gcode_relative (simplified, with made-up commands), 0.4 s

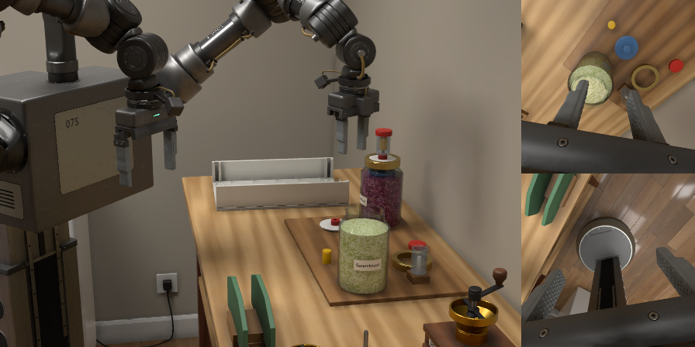R 371 -109 347, 0 0 -100, 0 -100 0, 110. L 545 358 310, 0 0 -100, 34 94 0, 46. Base. Camera 1270 -1117 764, -52 80 -30, 84 55 0

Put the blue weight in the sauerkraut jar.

T2 G91 G1 X1.6 Y24.4 Z-89.5 A-0.1 B-0.1 C-19.5 S46.5
